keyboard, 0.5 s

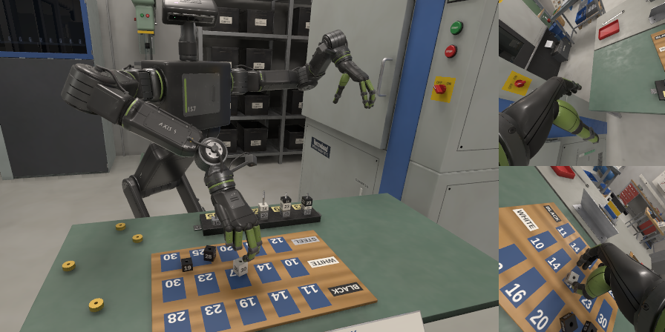R -3 409 579, 1 100 0, 60 -1 -80, 34, tips 15 22 124, 24 71 125, 7 71 125, -10 41 66, -22 39 60. L 353 143 1060, 0 100 0, -71 0 70, 96, tips 15 12 123, 21 -106 124, 4 -106 125, -13 -107 122, -28 -104 102. Base. Camera 480, 1 34 94, 100 -3 0

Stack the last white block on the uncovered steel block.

R> f29 x4 thumb 1 4 -1 index -1 -2 -1 middle 0 -3 0
